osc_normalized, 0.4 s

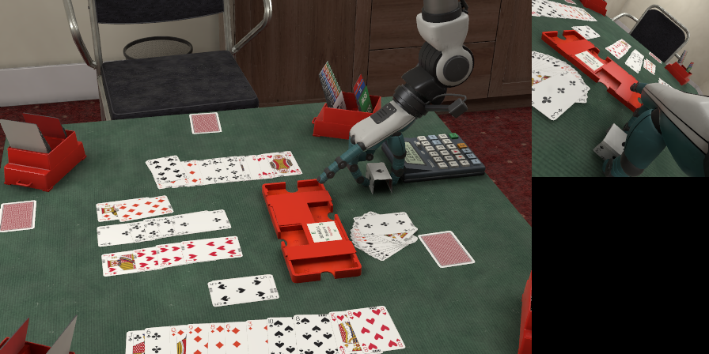R 694 -163 16, 6 1 -100, 99 10 6, 74, tips 15 7 123, 26 142 99, 5 51 126, -10 40 66. Camera 1094 1008 735, -16 -85 -50, -98 19 0

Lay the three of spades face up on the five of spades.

[0.000, 0.000, 0.000, 0.000, 0.000, 0.000, -0.58, 0.000, -0.021, -0.001, 0.000, 0.000, 0.000, -0.001, 0.006, 0.007, 0.000, 0.000, 0.000]
